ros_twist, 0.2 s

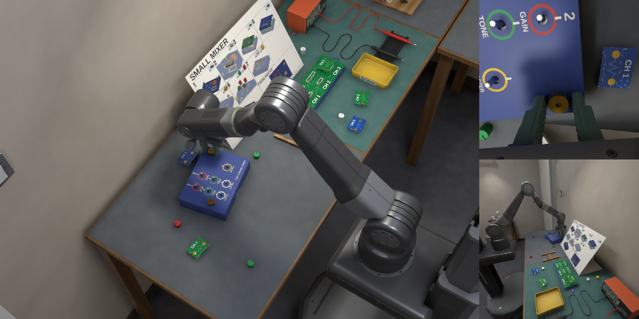R 653 -6 68, 0 0 -100, 98 18 0, 28. Base. Camera -75 752 1652, 34 -41 -85, -83 -56 -6

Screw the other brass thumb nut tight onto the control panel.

twist: {linear: {x: 0.000, y: 0.002, z: 0.001}, angular: {x: -0.01, y: 0.00, z: 2.08}}
gripper: {position: 0.028}
cmd_vel: {linear: {x: 0.000, y: 0.000}, angular: {z: 0.00}}
